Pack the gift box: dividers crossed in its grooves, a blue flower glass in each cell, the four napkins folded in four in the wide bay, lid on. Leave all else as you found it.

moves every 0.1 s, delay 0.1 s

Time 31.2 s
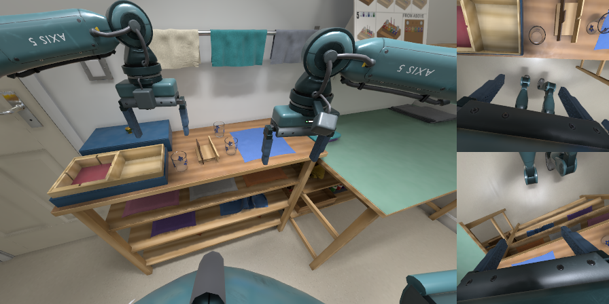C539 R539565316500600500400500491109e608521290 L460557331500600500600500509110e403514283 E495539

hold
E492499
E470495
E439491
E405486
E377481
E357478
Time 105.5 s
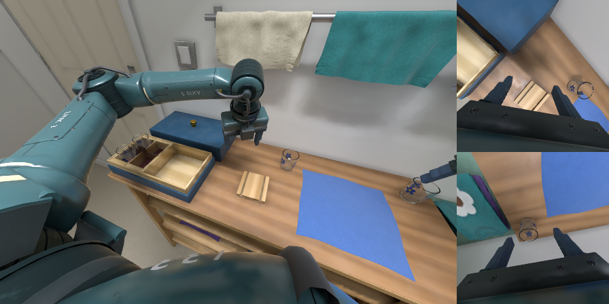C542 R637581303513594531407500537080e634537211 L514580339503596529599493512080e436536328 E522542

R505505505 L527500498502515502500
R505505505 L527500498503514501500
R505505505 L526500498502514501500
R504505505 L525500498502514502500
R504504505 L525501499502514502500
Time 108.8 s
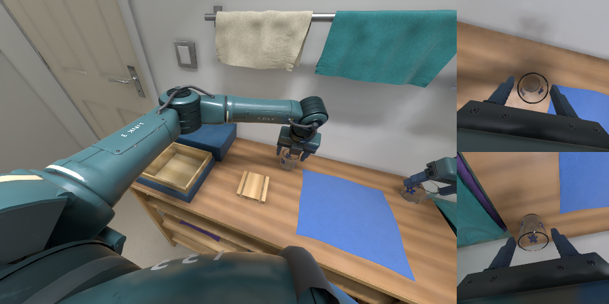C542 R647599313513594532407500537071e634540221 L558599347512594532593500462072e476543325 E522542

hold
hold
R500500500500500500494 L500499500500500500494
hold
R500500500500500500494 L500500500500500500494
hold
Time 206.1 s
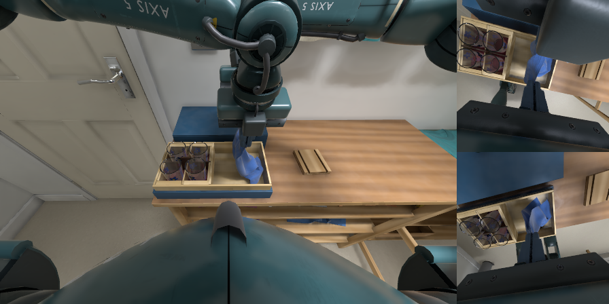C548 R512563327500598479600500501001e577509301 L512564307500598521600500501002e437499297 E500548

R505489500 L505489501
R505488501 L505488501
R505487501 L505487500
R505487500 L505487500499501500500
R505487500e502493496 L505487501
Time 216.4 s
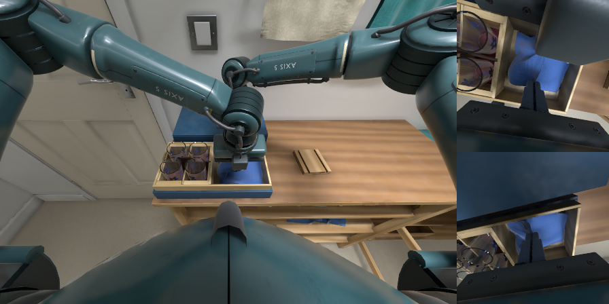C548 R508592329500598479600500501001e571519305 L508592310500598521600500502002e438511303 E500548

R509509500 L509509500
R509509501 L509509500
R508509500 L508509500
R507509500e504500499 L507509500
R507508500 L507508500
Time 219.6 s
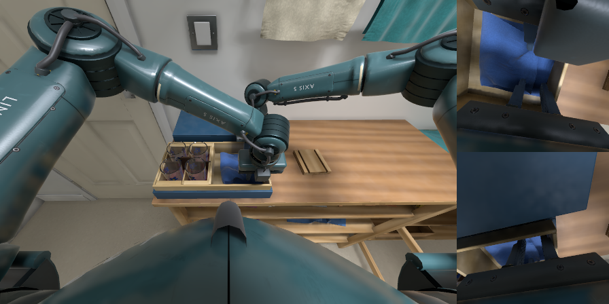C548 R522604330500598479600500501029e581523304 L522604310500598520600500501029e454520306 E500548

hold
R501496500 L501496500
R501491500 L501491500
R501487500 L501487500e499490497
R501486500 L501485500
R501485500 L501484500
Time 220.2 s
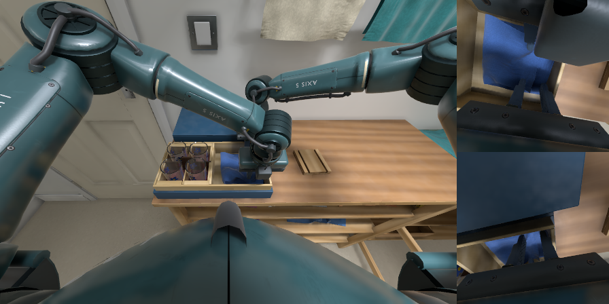C548 R522601329500598479600500501029e582522303 L523601310500598520600500501030e454518305 E500548

R500484500 L500485500
R499484500 L499485500
R500484500 L499484500
R500485500 L500485500
R500486500 L500486500
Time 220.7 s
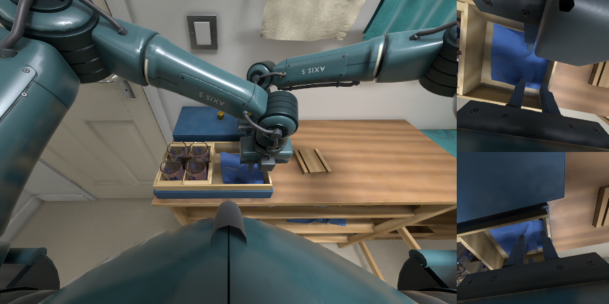C548 R523593329500598479600500501029e583518302 L522593310500598520600500501030e452514304 E500548

R500488500 L500487500
R500489501 L500489500
R500494500
R500498500 L500498500
hold
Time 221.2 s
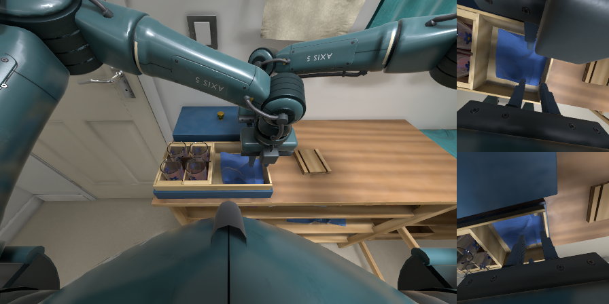C548 R523587330500598479600500501029e583515301 L523587310500598520600500501030e451511303 E500548

hold
hold
R508498501501499500500
R517496503502498500500
R522494504503498500500
R523494504503498500500
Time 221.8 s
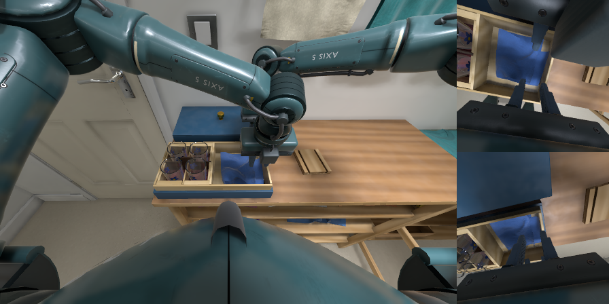C548 R526586330500598481600500502029e586515300 L523587310500598520600500501030e451511303 E500548

R525493504503498500500e518493489
R526493504503498500500
R526492505504498500500
R526493504504497500500
R522494503503493500500
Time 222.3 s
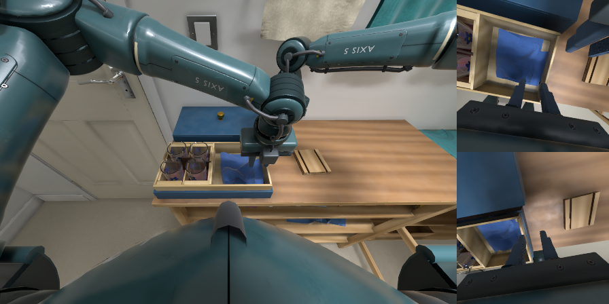C548 R539582332501599487600500506029e596512294 L523587310500598520600500501030e451511303 E500548

R517496500501490500500
R512497498501487500500
R510497497501486501500
R510497497500485501500
R510497497500485501500
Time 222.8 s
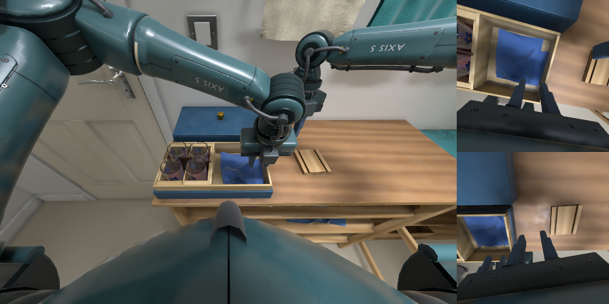C548 R548580332502600491597500525029e603513289 L523587310500598520600500501030e451511303 E500548

R510498497501484501500
R510497496501484501500
R510497496500484501500
R510497497500484501500
R510498497501484501500e507499493
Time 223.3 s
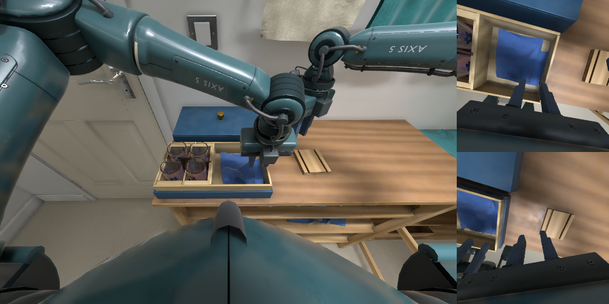C548 R554578330503600492585502552029e608514286 L523587310500598520600500501030e451511303 E500548

R510497496501484501500
R510497496501483501500
R510498497500483501500
R510498497500484500500
R510497496500484500500
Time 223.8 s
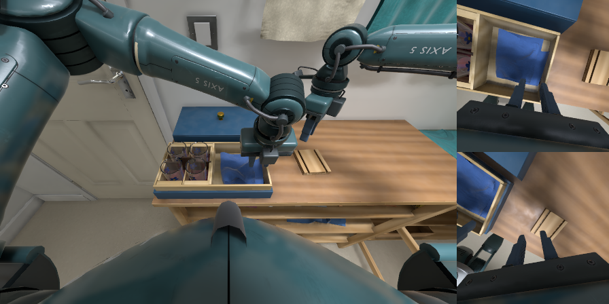C548 R559577329503600494565502576029e613515282 L523587310500598520600500501030e451511303 E500548

R510497496501484501500
R511497497501484501500
R511497497500484501500
R509497496500484501500
R509498496501484501500
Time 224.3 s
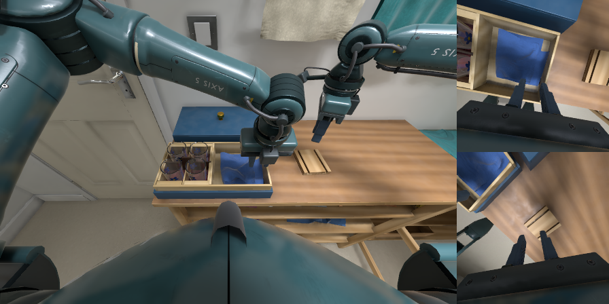C548 R565576327503600496540502592029e617517277 L523587310500598520600500501030e451511303 E500548

R510498497501484501500
R510498497500485501500
R509498497500486501500
R508497497500486501500e505500492
R508497497501486501500
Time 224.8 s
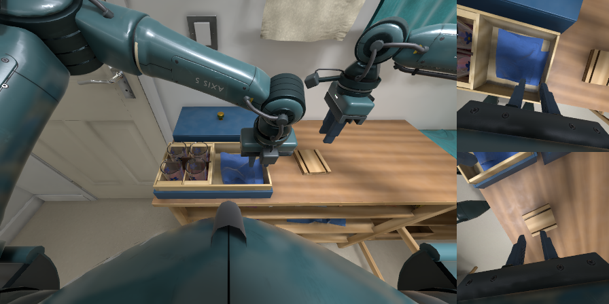C548 R570574325502600498512502599029e622520273 L523587310500598520600500501030e451511303 E500548

R508497497501486501500
R508498497500487500500
R507499497500488500500
R507498497500488501500
R507498498500489501500
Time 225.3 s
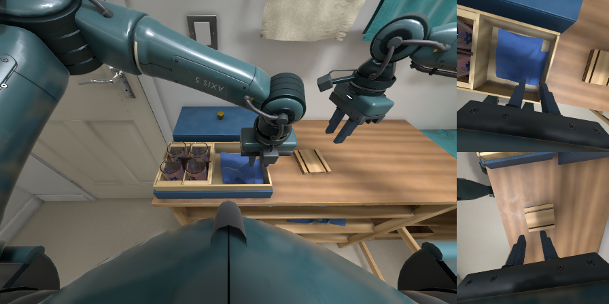C548 R574573323501600500487501599029e624521269 L523587310500598520600500501030e451511303 E500548

R507498498501490500500
R506499498501490500500
R505499498500491501500
R503499499
R501499500500499500500
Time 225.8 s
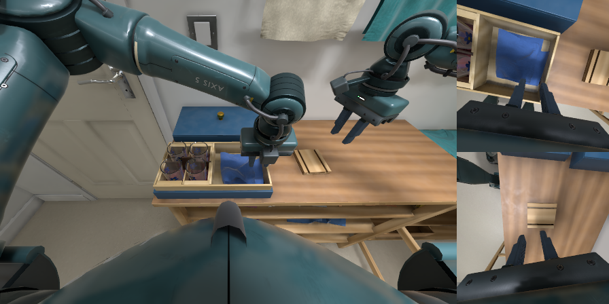C548 R577572322500600500468500595029e627522266 L523587310500598520600500501030e451511303 E500548

hold
R500500500
hold
hold
R495503502500500500495 L494494499
R489505505500500500490 L487487498
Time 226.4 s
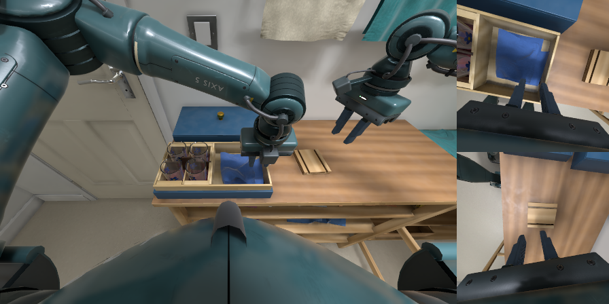C548 R577572322500600501467500594029e627523265 L522587310500598520600500501030e451511303 E500548

R485506506 L483482498
R483506506500501500497 L481481497
R481506504500503500500e490493513 L480481496
R479505503500505500500 L477482497500499500503
R477504502500505500500 L473484498499497500500
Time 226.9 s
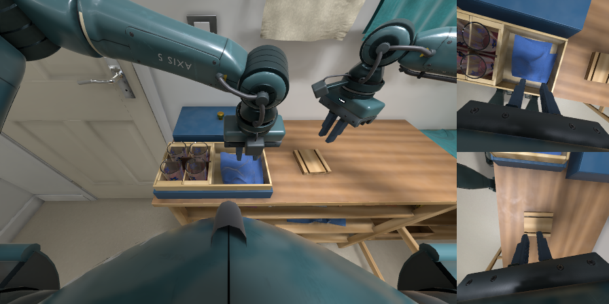C548 R568575325500600500470500595016e623521272 L513577309500598520600500501030e441506301 E500548

R476505502500505500495 L470489498497494499500
R476505502500506500500 L467494498497491499500e468496491
R475505502500506500500 L464496499497490499505e467497489
R474504502500506501500 L463496498496490500500
R474505502500506501496 L463495499496490500500
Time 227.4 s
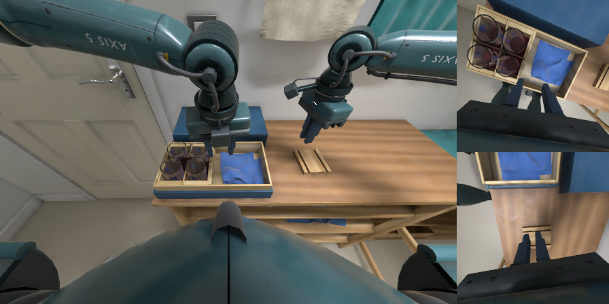C548 R556578326501600500480500598011e616518280 L495572308499599516599498515038e424503297 E500548

R474505502500506500500 L463496499496490499500
R474505502500506500500 L462496499497490499505
R474504502500506500500e480494515 L463496498497490499500
R475505502500506500495e480494514 L464496498496490499500
R476505502500506500500 L465496499496490500500
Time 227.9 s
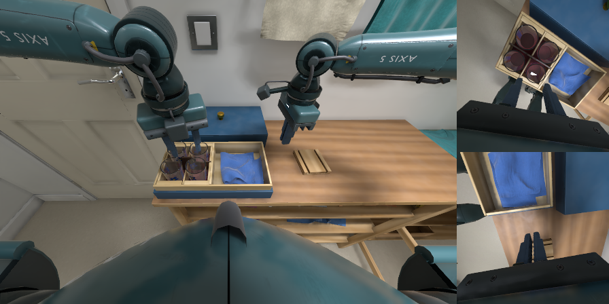C548 R541580327500600500491500600001e606516288 L475570307499600509594498533043e404507289 E500548

R477507502500506500500 L466496500497491500504e474505479
R480509502500504500500 L468496499497491500500
R483511501 L469497498497492499500
R485513500 L471497499497492499500
R487515500 L473497499497492500503
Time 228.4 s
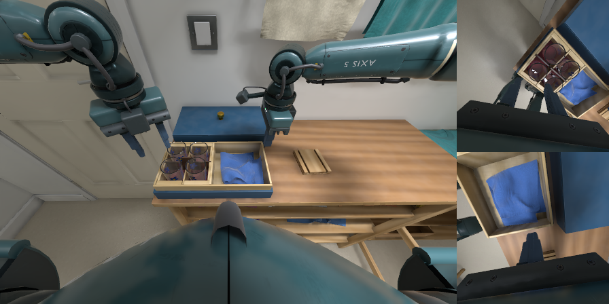C548 R531585328501600500498500600000e597516295 L458568306500600503588499548047e389511277 E500548

R489514500 L475497500498493500500
R491512500 L479498500498495500500
R495507500 L487499500499497500500
hold
hold
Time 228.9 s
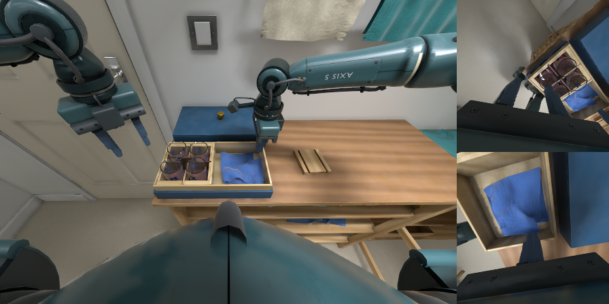C548 R526591328501600500498500600000e592519298 L448567306500600500583500556050e382516270 E500548

hold
hold
hold
R500502500
R500505499
R500506499
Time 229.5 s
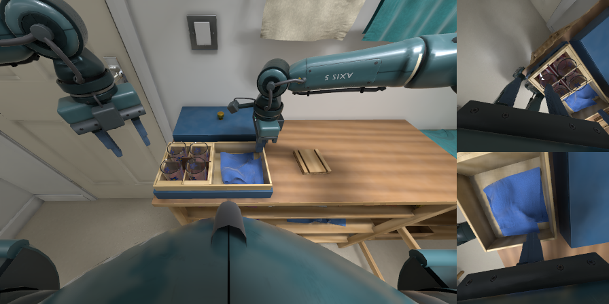C548 R526591328500600500498500600000e592519298 L448567306500600500583500556050e382515270 E500548

R500506499
R500506499
R500506499
R500506499
R500506499
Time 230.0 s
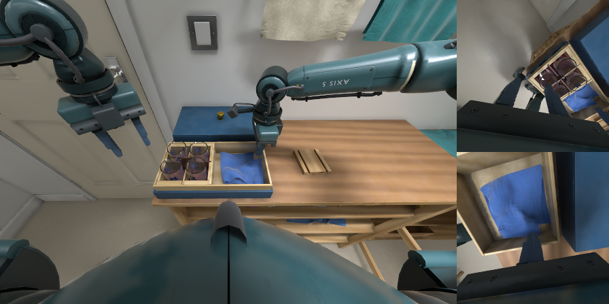C548 R526594327500600500498500600000e592520299 L448567306500600500583500556050e382515270 E500548

R500506499
R500506499
R500506499
R500506500
R500505500
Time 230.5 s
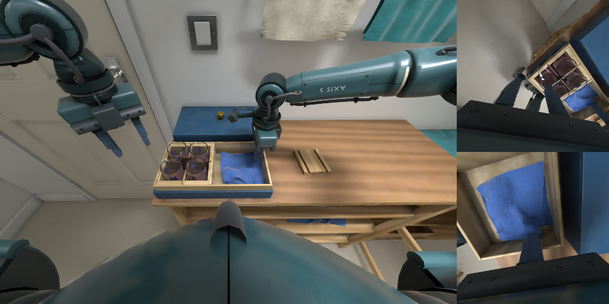C548 R526598327500600500498500600000e592522299 L448567306500600500583500556050e382515270 E500548

R500505500
R500506499
R500506499
R500506500e500499500
R500505500
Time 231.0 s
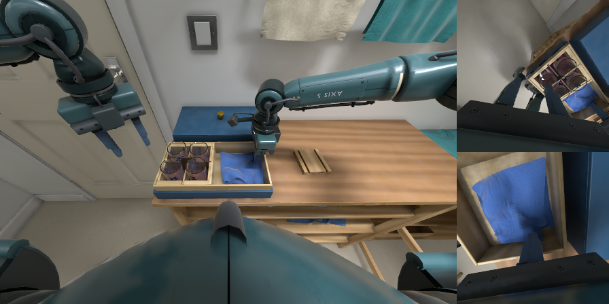C548 R526601327500600500498500600000e592523300 L448567306500600500583500556050e382515270 E500548

R500505500500501500500
R500506500
R500506501
R500505501
R500505500
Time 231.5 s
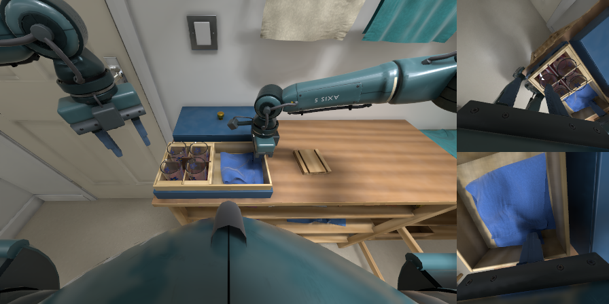C548 R526604327500600500499500600000e591524300 L448567306500600500583500556050e382515270 E500548

R500506500
R500506500
R500506500
R500507499
R501499500
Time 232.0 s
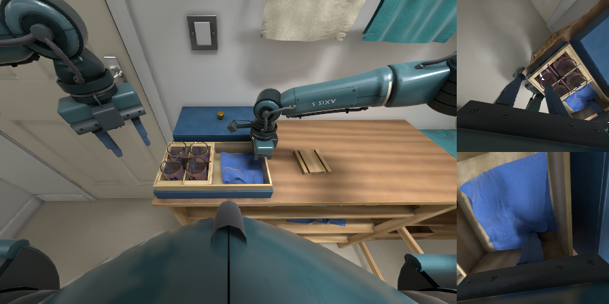C548 R526606327500600500499500600000e591525301 L448567306500600500583500556050e382515270 E500548

hold
hold
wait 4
R500501499
R500502499
R500503500
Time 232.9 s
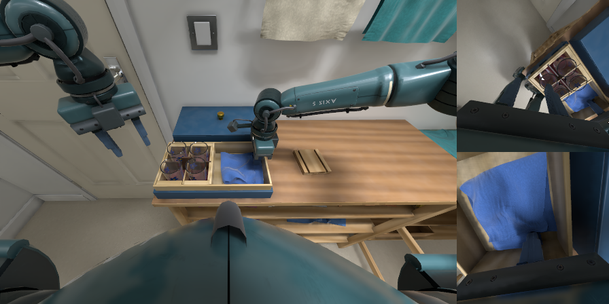C548 R526606327500600500499500600000e591525301 L448567306500600500583500556050e382515270 E500548

R500502502
R499502503
R499503504
R499502505
R499502506
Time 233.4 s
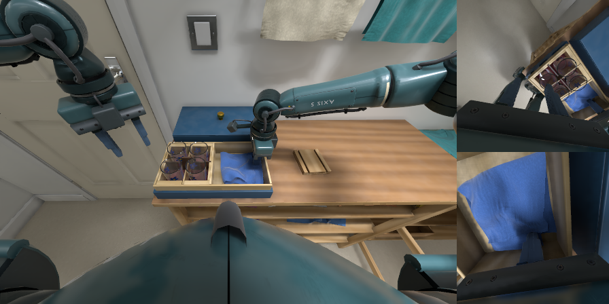C548 R526607328500600500499500600000e591526301 L448567306500600500583500556050e382515270 E500548

R498502506
R498502505
R498502505
R499502505
R499502505
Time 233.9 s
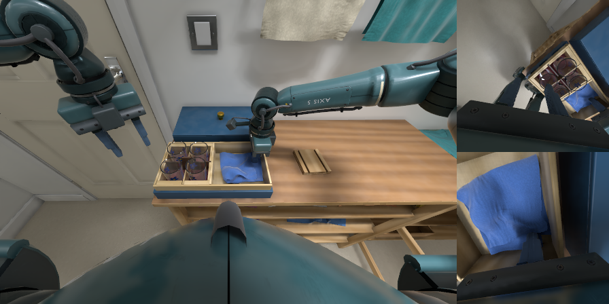C548 R525606330500600500499500600000e589526302 L448567306500600500583500556050e382515270 E500548

R499502504
hold
hold
R500502501
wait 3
R500494500
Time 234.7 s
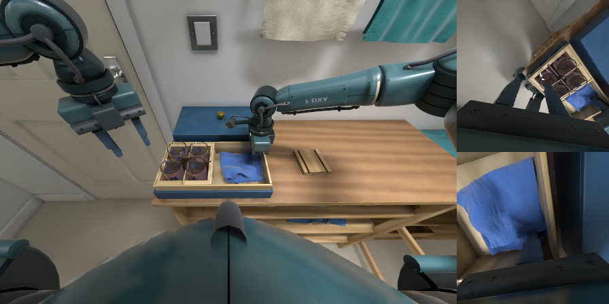C548 R524606332500600500499500600000e589527302 L448567306500600500583500556050e382515270 E500548

R500488500
R499483499
R499480496
R499479493
R498481492
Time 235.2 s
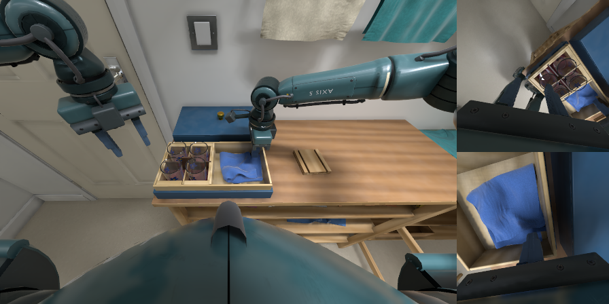C548 R524600331500600500499500600000e589524301 L448567306500600500583500556050e382515270 E500548

R498484491
R498486491
R499492495
R500498498
hold
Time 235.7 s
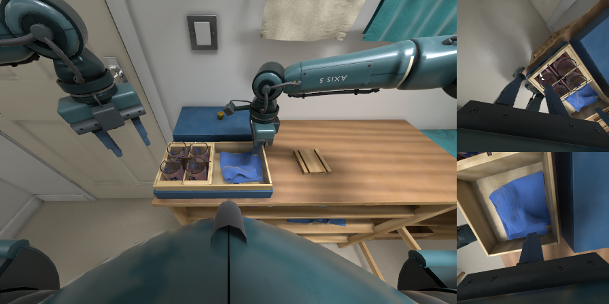C548 R523592327500600500499500600000e591519299 L448567306500600500583500556050e382515270 E500548

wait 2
R496503503
R492506507
R490509509
R490511508
R491513507
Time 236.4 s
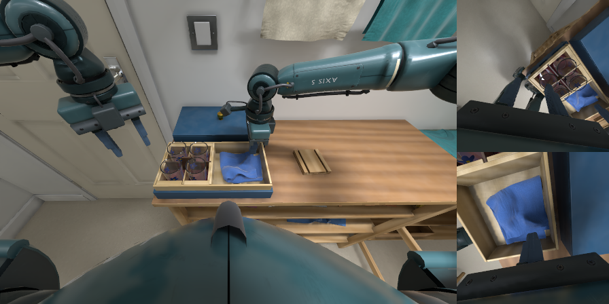C548 R521594329500600500499500600000e588521301 L448567306500600500583500556050e382515270 E500548

R493514506
R496513503
R498512501
R499508501
hold
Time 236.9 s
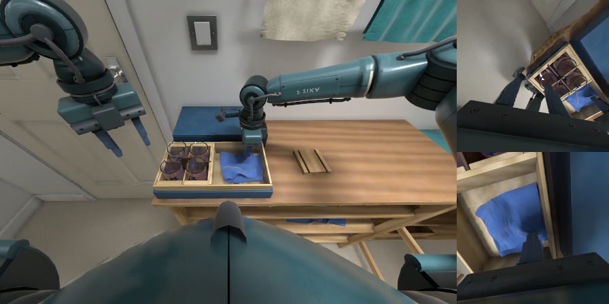C548 R518601331500600500499500600000e584525304 L448567306500600500583500556050e382515270 E500548

R500500500
hold
hold
R500502500
R500504500
R500505500
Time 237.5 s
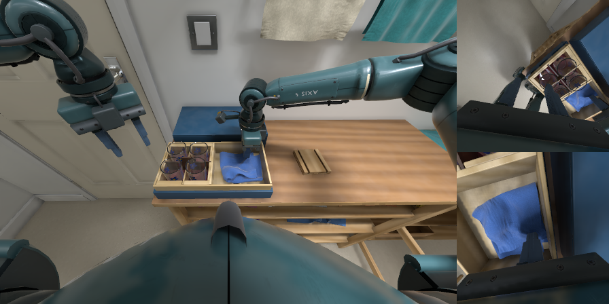C548 R518602332500600500499500600000e584525304 L448567306500600500583500556050e382515270 E500548

R500506500
R500506500
R500506500
R500505500e499499500
R500505500
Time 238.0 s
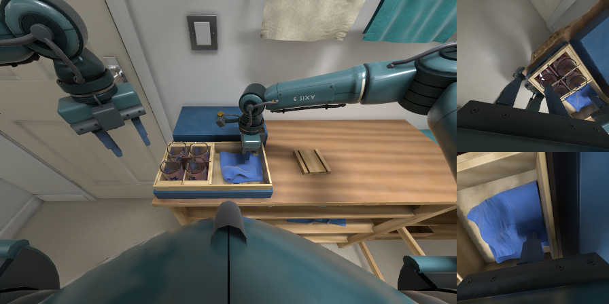C548 R518605332500600500499500600000e583527304 L448567306500600500583500556050e382515270 E500548

R500505500
R500506499
R500500500
hold
hold
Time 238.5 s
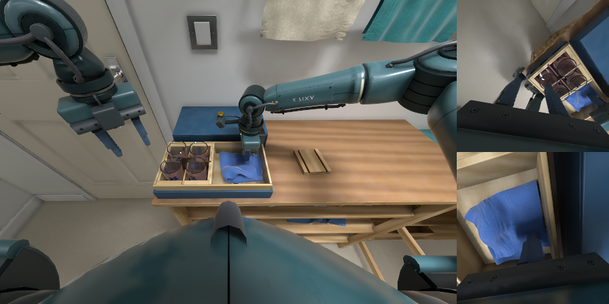C548 R518606332500600500499500600000e583527304 L448567306500600500583500556050e382515270 E500548

hold
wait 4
R501501500
R502501499
R504501499
R505502499
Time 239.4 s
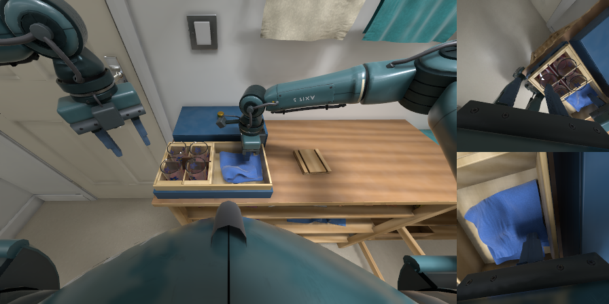C548 R518606332500600500499500600000e583527304 L448567306500600500583500556050e382515270 E500548

R505502498
R505501498
R505501499500500500500
R505502499
R505502499
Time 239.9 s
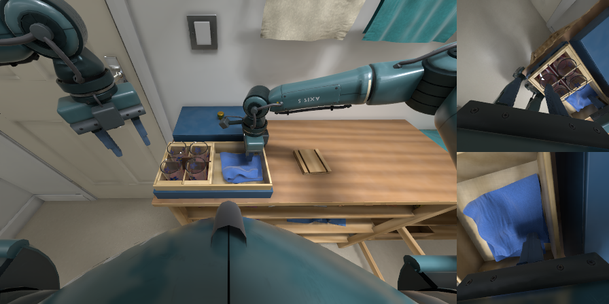C548 R520606331500600500499500600000e585527303 L448567306500600500583500556050e382515270 E500548

R505501498
R504501498
R503502499
hold
hold
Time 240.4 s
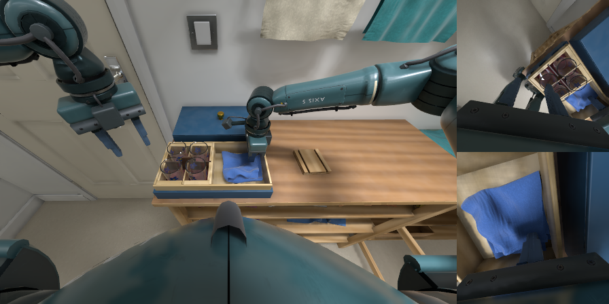C548 R522606330500600500499500600000e587526303 L448567306500600500583500556050e382515270 E500548

R500495500
R501490500
R501485500
R500482499
R500480497
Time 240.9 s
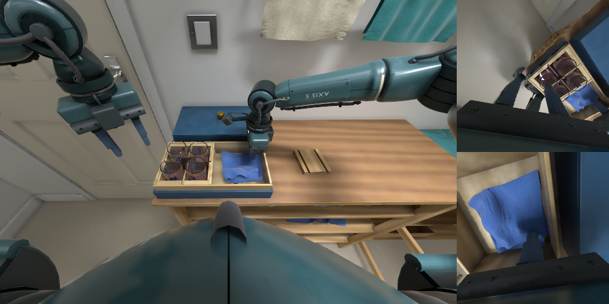C548 R522601330500600500499500600000e588525302 L448567306500600500583500556050e382515270 E500548

R501481495
R502482495
R502483494
R502484495
R502487495
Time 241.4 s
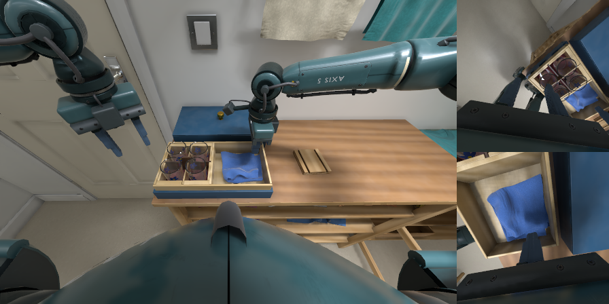C548 R523592328500600500499500600000e590520300 L448567306500600500583500556050e382515270 E500548

R501493497
hold
R500500500
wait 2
R505493499
R511486498
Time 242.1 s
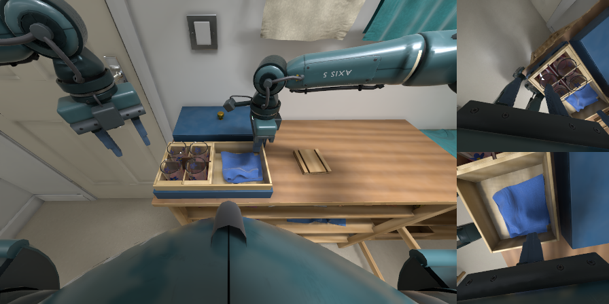C548 R523589326500600500499500600000e591518299 L448567306500600500583500556050e382515270 E500548

R514482497
R514481496
R514481497e511490489
R513482498500499499500
R511485500502495497500
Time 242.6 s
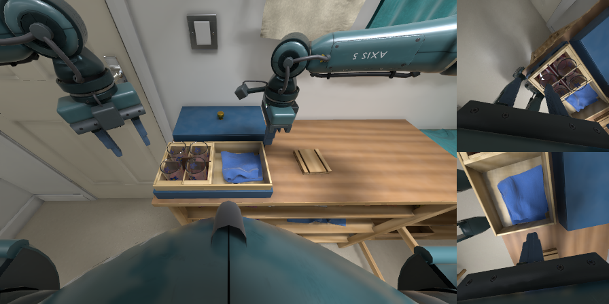C548 R531579325500600500499500600000e598514294 L448567306500600500583500556050e382515270 E500548

R508487502504491495500
R506489504506490494500
R504491505506489494500
R505491505506489493500
R505490506506488493500
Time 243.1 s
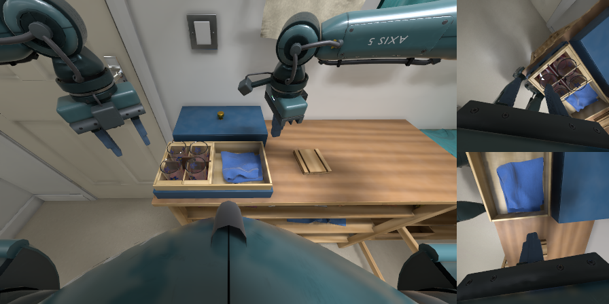C548 R535572326509599509482492598000e598510291 L448567306500600500583500556050e382515270 E500548

R505490506506488493500
R505490506506488493500
R505489506507488493500
R505489506507487493500
R505489506507487493500
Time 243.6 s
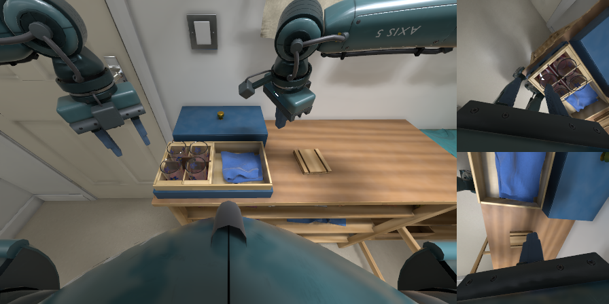C548 R537567330518595524459485590000e597506290 L448567306500600500583500556050e382515270 E500548

R505489506507487493500
R505488506507487492500e500490494
R504488506507487492500
R504488506507487492500
R505488507507487493500
